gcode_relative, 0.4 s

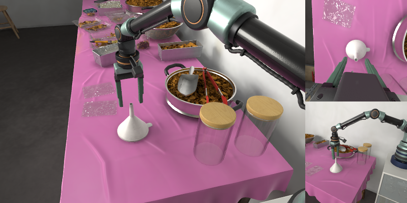R 528 206 138, 0 0 -100, 9 -100 0, 56. Camera -61 269 582, 78 -18 -60, -23 -97 0

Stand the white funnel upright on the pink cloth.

G91 G1 X-14.1 Y-6.1 Z59.7
